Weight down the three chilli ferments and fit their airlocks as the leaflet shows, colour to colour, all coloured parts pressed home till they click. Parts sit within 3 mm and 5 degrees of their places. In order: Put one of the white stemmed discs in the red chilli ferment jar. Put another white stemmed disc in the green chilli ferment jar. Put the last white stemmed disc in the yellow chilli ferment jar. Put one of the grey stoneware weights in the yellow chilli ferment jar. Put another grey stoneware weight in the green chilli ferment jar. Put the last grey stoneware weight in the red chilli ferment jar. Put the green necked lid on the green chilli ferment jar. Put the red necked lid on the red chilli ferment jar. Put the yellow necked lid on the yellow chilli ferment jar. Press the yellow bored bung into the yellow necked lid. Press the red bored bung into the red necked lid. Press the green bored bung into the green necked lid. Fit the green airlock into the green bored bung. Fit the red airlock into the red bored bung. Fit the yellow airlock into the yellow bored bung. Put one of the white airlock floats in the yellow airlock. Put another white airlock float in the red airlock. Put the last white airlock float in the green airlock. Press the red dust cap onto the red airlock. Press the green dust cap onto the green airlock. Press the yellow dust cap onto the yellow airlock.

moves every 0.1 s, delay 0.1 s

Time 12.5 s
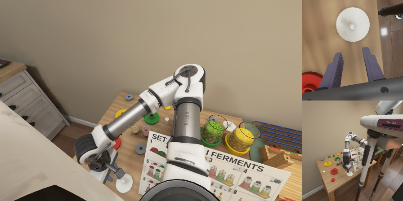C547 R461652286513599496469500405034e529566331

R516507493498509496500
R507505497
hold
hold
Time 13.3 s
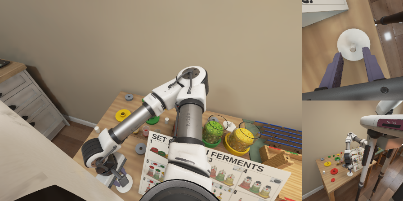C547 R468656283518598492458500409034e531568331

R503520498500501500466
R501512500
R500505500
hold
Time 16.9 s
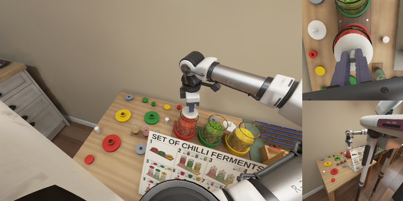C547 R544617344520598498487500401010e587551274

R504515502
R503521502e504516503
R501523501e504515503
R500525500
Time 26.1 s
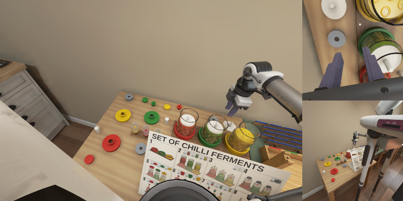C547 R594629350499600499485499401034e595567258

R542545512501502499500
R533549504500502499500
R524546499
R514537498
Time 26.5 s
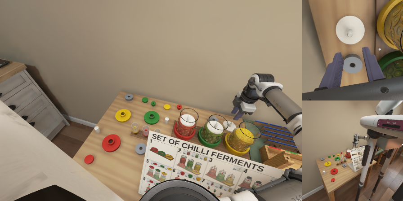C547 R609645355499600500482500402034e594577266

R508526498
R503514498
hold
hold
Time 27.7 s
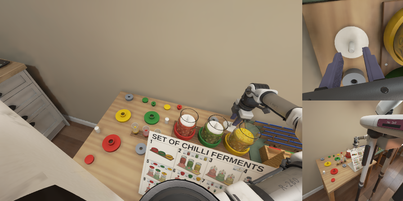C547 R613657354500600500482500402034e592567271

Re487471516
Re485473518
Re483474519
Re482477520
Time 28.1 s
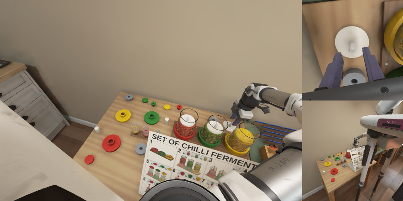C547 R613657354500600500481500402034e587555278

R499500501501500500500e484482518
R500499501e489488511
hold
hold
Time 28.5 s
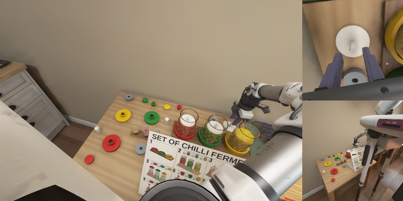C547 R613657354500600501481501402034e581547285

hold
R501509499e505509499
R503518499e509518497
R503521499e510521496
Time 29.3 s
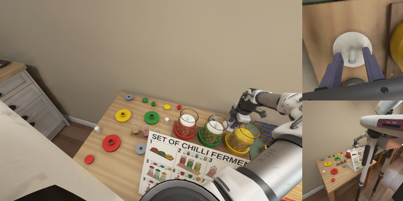C547 R614665354500600500481500402030e584555284

hold
hold
R500499500
R500490500e502497495
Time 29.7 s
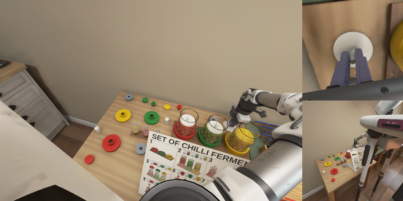C547 R614665354500600500481500402011e585555284

R500478500e504493488
R500463499500499500500e506490482
R499451498e507488476
R499444497500499500500e508490473
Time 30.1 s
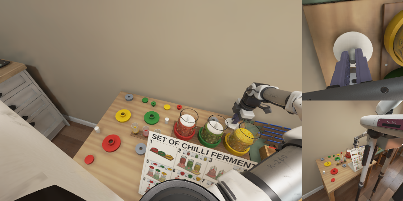C547 R614656354500600500482500402011e586553279

R498442495499498500500e508494472
R497442492e507496473
R496445489500498501500e506496473
R494455484e506499472
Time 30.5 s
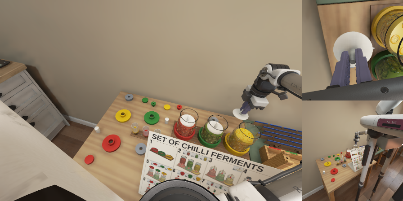C547 R613629351501600500484500401011e589549267

R492467478499499500500e506501471
R490481468499499500500e508505464
R490490460e507505456
R492499456500499501500
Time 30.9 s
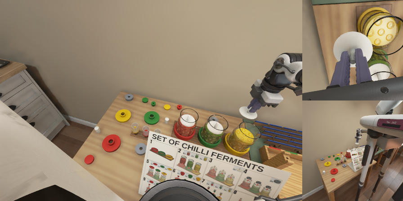C547 R610617340501600500486500401011e591549254

R494505459
R496509471
R497510482
R498508492
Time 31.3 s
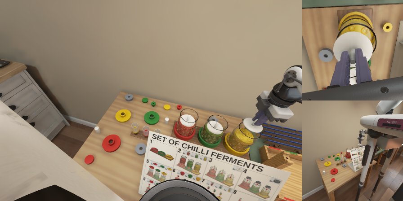C547 R607618326500600501487501401011e592549237

hold
hold
R500500500
R500502500
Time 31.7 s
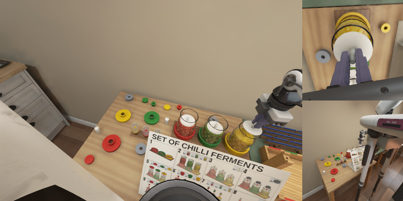C547 R607620324500600500487500401011e592550235

R501510500
R501520501
R501527501
R501529501
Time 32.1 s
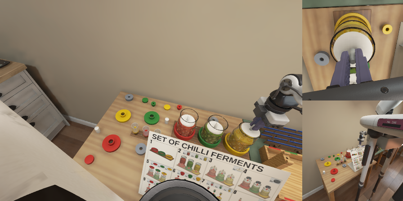C547 R607625325500600500487500401011e593552236

R500526500
R500521500500500499515
R500512500
R500504500
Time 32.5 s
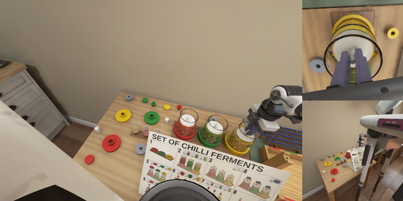C547 R607635325500600500487500401011e594557237

hold
hold
hold
R500498500
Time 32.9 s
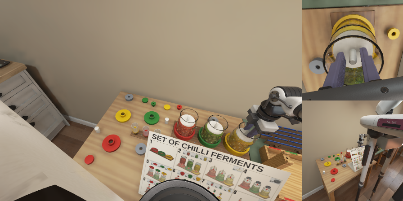C547 R607636325500600500487500401026e594557237

R500492500
R500485500
R500482500
R500485500
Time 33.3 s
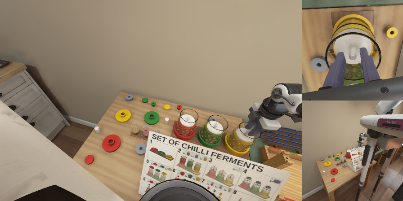C547 R607632325500600500487500401026e594556237

R500492500
hold
hold
hold
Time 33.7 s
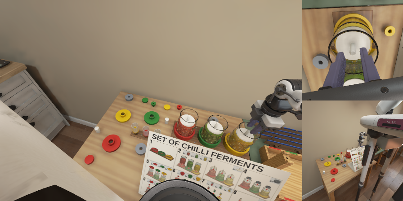C547 R607629325500600500487500401026e593554236

R498495508500500500540
R496491519500500501540
R492491534500500500540
R489495545500500500540
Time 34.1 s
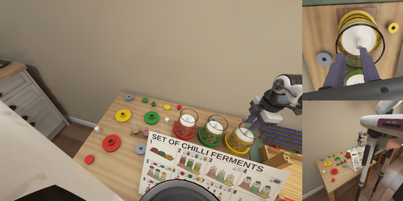C547 R606626330500600500487500401026e593554240

R485503552500499500540
R483511552500498500536
R483522545500497500500
R483532536500496500500
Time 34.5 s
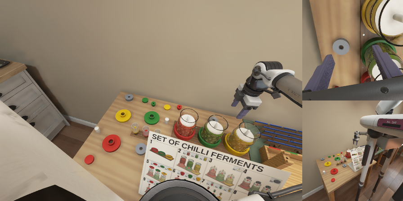C547 R601628349500600500488500401066e593556259

R483542527501495500500
R484549519501494499500
R487548511501495499500
R490541506500497500500
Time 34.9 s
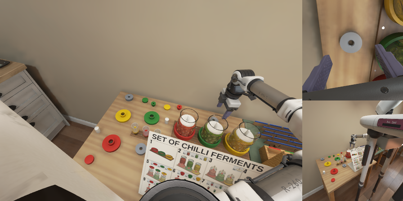C547 R593647361500600500497500400074e592566272

R494531502
R496521500
R499511499
hold
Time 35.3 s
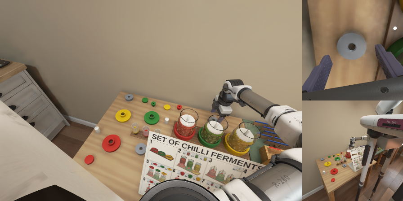C547 R590659362500600499498499400074e591573275

R500500500
hold
R500501501
R501508501
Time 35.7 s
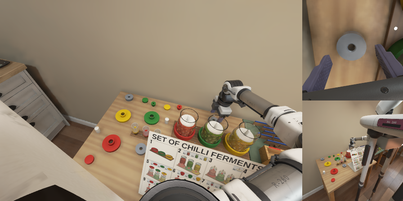C547 R590659362500600500498500400074e591574275

R502516501
R502519501
R501517500501500500460
R500510500501500500460
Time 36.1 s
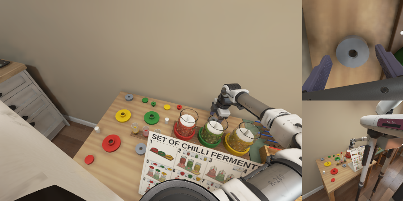C547 R591665363500600500498500400074e591577276

R500503500500500500460
hold
hold
R500500500500500500460
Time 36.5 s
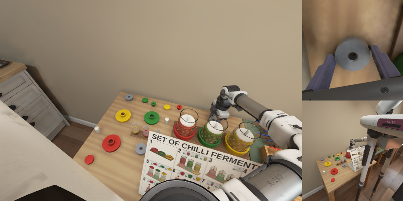C547 R591667363500600500498500400056e591579277

R500500500500500500490
R500500500500500500490
R500498500500500500490
R500488500
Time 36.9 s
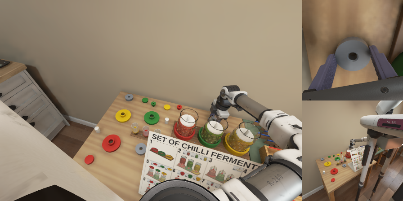C547 R591667363500600500498500400056e591579277

R500474499
R502458496
R505446491500501500500
R508439486500502500500
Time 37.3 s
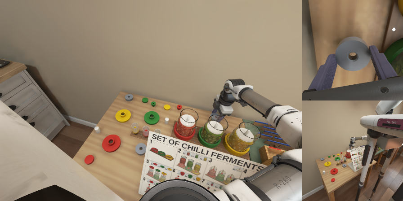C547 R591654361500600500498500400056e592573275

R510439480500503500500
R513443473500504500500
R516449466499504500500
R519460457499504500500
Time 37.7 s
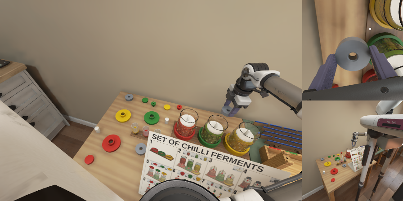C547 R596629352500600501493501400056e593559264

R520472451499504500500
R519488450500504501500
R517499454
R513508466499501500500
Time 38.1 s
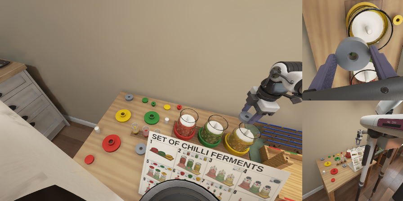C547 R603620335500600501488501401056e593551245

R508510479
R503507491
R501503497
hold
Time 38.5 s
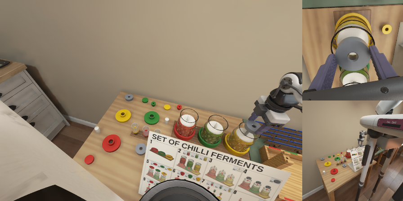C547 R607623325500600500487500401056e593552236

hold
R500508500
R500516500
R500521500e502507501
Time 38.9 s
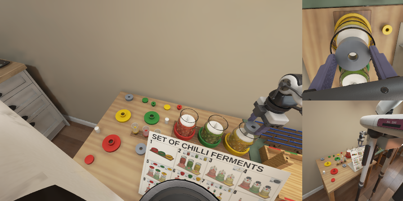C547 R607624325500600500487500401056e593553236

R500520500e502507502
R500519500e502507501
R500517500500500500510
R500510500500500500503
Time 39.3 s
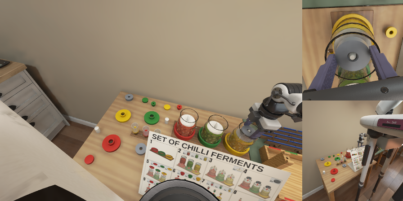C547 R607634325500600500487500401056e594556237

hold
hold
R500499500500500500494
hold
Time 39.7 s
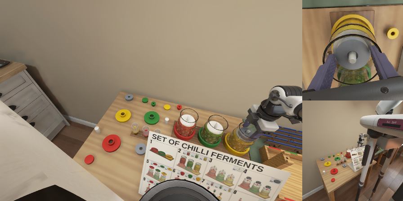C547 R607635325500600500488500401053e594557237

hold
hold
R500496499
R500489499
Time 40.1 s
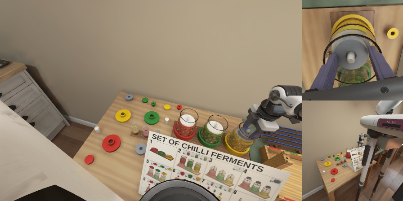C547 R607635325500600500487500401052e594557237

R500484500500500500503
R500484500
R500489500
hold
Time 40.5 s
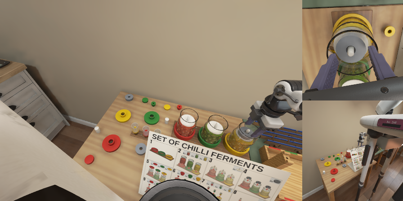C547 R607629324500600500487500401055e593554236

hold
hold
hold
hold
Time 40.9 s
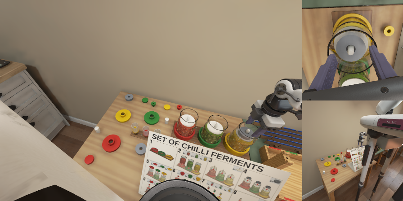C547 R607628324500600500487500401055e593554236

R500506501501500500470
R501513502
R501515502
R500513502
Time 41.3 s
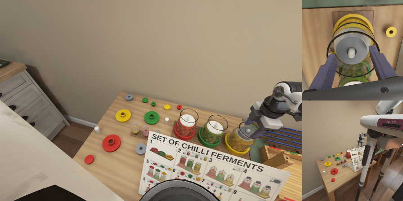C547 R607632325500600500487500401055e594555236

R500508501
hold
hold
R500500500500500500475
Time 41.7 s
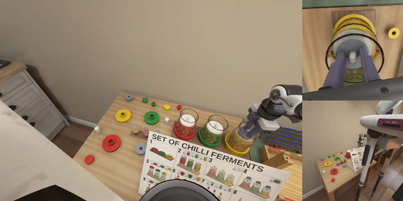C547 R607634325500600500487500401025e594557237

hold
hold
hold
hold
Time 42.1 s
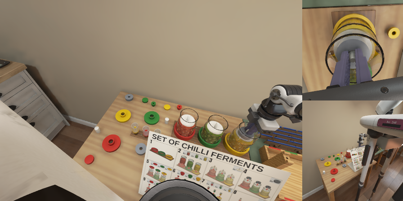C547 R607634325500600501488501401011e594557237

R500499500
hold
R500499499
R500499498
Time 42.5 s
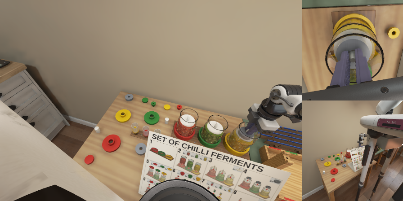C547 R607634325500600500487500401011e594557237

R500499498
R500500499500500500515
hold
hold
